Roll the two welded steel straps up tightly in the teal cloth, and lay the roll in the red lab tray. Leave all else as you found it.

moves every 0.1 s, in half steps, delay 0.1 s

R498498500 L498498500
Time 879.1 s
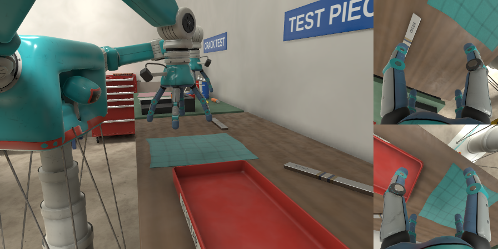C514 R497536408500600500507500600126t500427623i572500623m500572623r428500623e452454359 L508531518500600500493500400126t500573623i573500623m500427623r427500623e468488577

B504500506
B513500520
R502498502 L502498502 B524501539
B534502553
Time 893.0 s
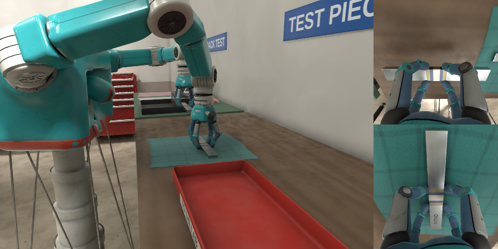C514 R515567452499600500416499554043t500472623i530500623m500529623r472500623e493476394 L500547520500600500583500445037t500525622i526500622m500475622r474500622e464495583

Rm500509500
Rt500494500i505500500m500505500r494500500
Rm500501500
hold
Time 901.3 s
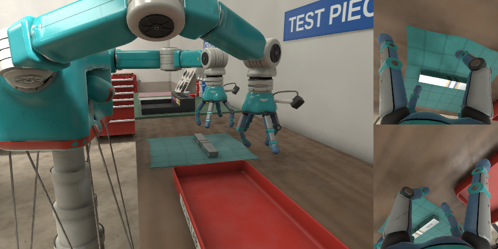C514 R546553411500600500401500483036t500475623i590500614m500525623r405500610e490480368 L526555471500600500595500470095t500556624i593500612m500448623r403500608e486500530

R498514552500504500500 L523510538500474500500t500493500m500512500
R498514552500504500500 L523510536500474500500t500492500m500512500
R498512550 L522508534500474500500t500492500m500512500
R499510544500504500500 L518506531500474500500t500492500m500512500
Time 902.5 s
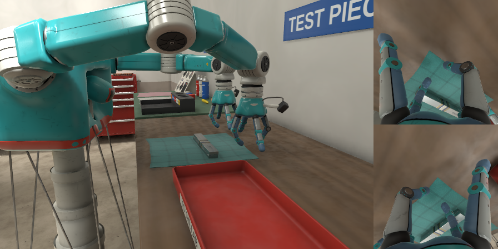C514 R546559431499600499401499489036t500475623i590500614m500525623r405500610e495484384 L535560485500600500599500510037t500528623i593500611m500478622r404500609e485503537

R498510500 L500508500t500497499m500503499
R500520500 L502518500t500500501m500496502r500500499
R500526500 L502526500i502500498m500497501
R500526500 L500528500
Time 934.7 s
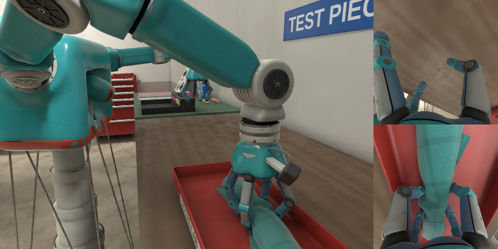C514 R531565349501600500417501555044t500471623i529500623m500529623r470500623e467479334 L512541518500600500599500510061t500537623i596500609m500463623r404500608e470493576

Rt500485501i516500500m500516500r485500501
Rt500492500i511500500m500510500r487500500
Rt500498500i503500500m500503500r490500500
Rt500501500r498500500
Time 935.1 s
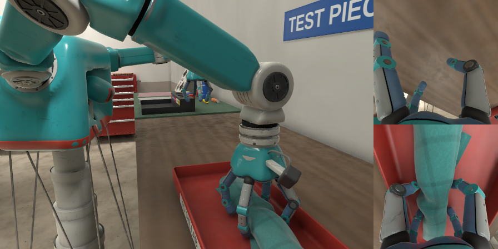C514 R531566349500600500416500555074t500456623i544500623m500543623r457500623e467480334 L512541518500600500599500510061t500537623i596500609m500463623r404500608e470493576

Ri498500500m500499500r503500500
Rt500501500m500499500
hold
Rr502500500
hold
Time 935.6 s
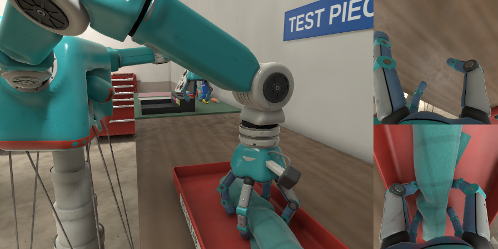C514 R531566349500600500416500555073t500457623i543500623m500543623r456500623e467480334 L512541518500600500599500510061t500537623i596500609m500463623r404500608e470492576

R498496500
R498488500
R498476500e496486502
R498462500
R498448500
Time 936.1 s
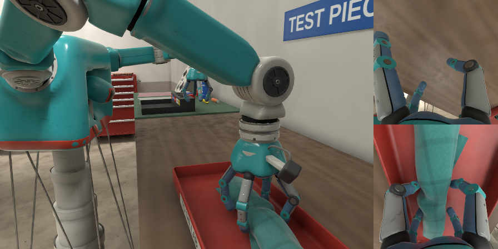C514 R531563349500600500416500555073t500457623i543500623m500543623r457500623e467479334 L512541518500600500599500510061t500537623i596500609m500463623r404500608e470493576

R490432499
R482420497t500496500i504500500m500504500r496500500
R468410494t500487500i513500500m500513500r487500500
R455408491500502500500t500480500i521500500m500521500r479500500
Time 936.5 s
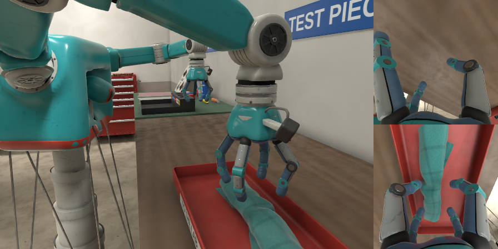C514 R528548348500600500416500555075t500455623i544500623m500544623r456500623e462473332 L512541518500600500599500510061t500537623i596500609m500463623r404500608e470493576

R451416490t500482500i520500500m500520500r480500500
R453430490t500487499
R462444493
R470456494t500497500
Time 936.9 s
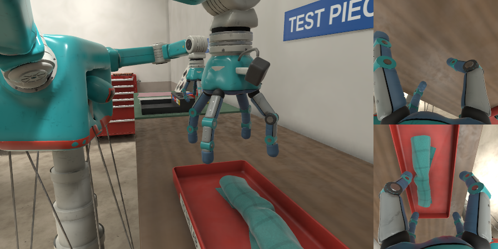C514 R518532346501600500417501556117t500435623i565500623m500565624r435500624e450469326 L512541518500600500599500510061t500537623i596500609m500463623r404500608e470493576

R482474497
hold
hold
hold
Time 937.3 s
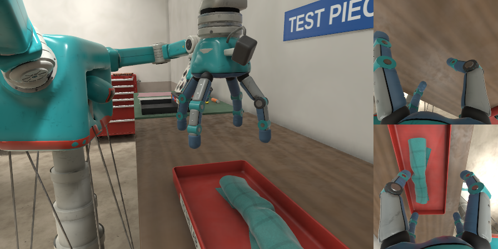C514 R515527346500600500417500555120t500433623i566500623m500566623r434500624e446469325 L512541518500600500599500510061t500537623i596500609m500463623r404500608e470493576

hold
hold
hold
hold
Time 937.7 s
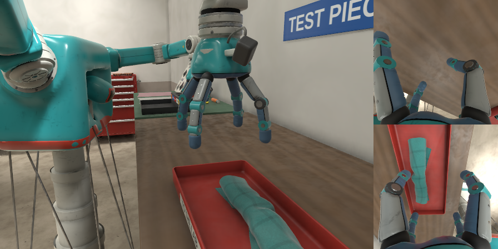C514 R515528346500600500417500555120t500433623i566500623m500566623r434500624e446469325 L512541518500600500599500510061t500537623i596500609m500463623r404500608e470493576

hold
hold
hold
hold
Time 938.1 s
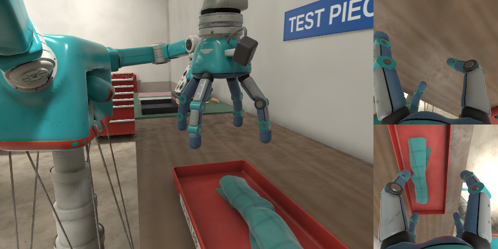C514 R515528346500600500417500555120t500433623i566500623m500566623r434500624e446469325 L512541518500600500599500510061t500537623i596500609m500463623r404500608e470493576

done
